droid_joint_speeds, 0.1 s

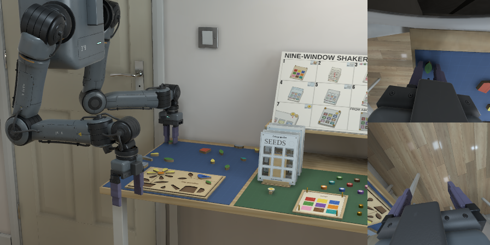R joints -22 -4 8 122 -3 -100 13, 300 -280 64, 0 0 -100, -34 -94 0, 94. L joints -14 -5 33 108 45 -95 -3, 238 466 17, 0 0 -100, 96 -27 0, 30. Torso joints 547. Base. Camera 835 -1777 720, -23 94 -26, 97 23 0

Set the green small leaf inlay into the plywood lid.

[0.00, 0.00, 0.00, 0.00, 0.00, 0.00, 0.00, 0.00, 0.00, 0.00, 0.00, 0.00, 0.00, 0.00, 0.00, 1.00, 0.000, 0.000, 0.000, 0.00]
